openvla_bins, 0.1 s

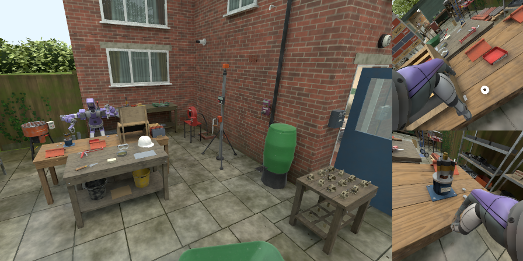R -2177 33 3385, 28 93 23, -34 32 -88, 11, tips 15 28 124, 15 64 125, 7 45 63, -10 43 55. L -1635 -235 3543, -1 94 34, -42 -31 85, 72, tips 15 12 123, 15 -106 124, 6 -44 74, -10 -40 66. Base. Camera 2097, 1 -94 -34

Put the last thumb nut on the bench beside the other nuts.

128 128 128 128 128 128 0 127 128 129 128 128 128 128 128 128 128 128 128 128 128 128 128 128 128 191 128 128 128 128 128 128 128 128 128 128 128 128 140 114 128
